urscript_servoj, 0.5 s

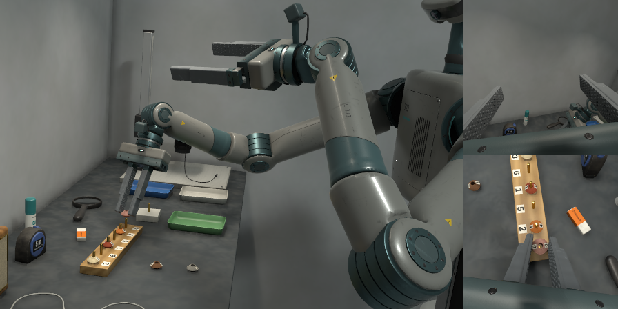R joints 57 21 -37 74 -117 87 -33, 778 -131 68, 22 46 -86, 90 -43 0, 26. L joints 61 46 -28 136 47 -64 -122, 626 149 469, 82 -56 -7, -52 -79 32, 128. Torso joints 671. Camera 633 1134 523, -8 -97 -22, -99 6 9
servoj([0.9914, 0.3747, -0.6405, 1.2864, -2.0380, 1.5244, -0.5803]) # right
rq_move(204) # right
servoj([1.0604, 0.7997, -0.4926, 2.3723, 0.8197, -1.1244, -2.1276]) # left
rq_move(0) # left
set_torso([0.671])

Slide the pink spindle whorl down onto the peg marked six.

servoj([1.0546, 0.2201, -0.6772, 1.1860, -2.1143, 1.5062, -0.5220]) # right
rq_move(210) # right
